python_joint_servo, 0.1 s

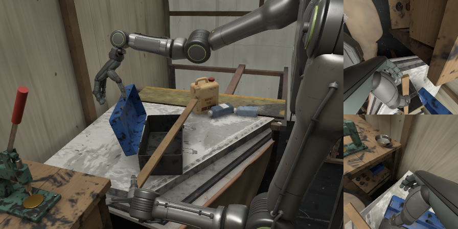R joints 59 13 42 32 -80 -5, 830 -170 1006, -33 18 -93, 92 30 -27, 87, tips 18 3 148, 25 109 149, 5 109 149, -15 110 145, -33 111 128. L joints 6 2 82 47 -61 107, 606 111 803, 52 -85 -5, -4 -9 100, 60, tips 18 -17 148, 25 -95 149, 5 -95 149, -15 -95 145, -33 -98 130. Torso joints 878. Camera 171 780 1505, 34 -82 -47, -93 -35 -5
right.servo_j([1.028, 0.222, 0.735, 0.561, -1.396, -0.083])
right.gripper.move(0.087)
right.move_thumb(0.018, 0.003, 0.148)
right.move_index(0.025, 0.109, 0.149)
right.move_middle(0.005, 0.109, 0.149)
right.move_ring(-0.015, 0.110, 0.145)
right.move_little(-0.033, 0.111, 0.128)
left.servo_j([0.096, 0.039, 1.435, 0.823, -1.060, 1.872])
left.gripper.move(0.060)
left.move_thumb(0.018, -0.017, 0.148)
left.move_index(0.025, -0.095, 0.149)
left.move_middle(0.005, -0.095, 0.149)
left.move_ring(-0.015, -0.095, 0.145)
left.move_little(-0.033, -0.098, 0.130)
torso.move(0.878)

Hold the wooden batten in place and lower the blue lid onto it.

right.servo_j([1.049, 0.215, 0.692, 0.556, -1.368, -0.088])
right.move_middle(0.005, 0.108, 0.149)
left.servo_j([0.115, 0.003, 1.350, 0.850, -0.978, 1.911])
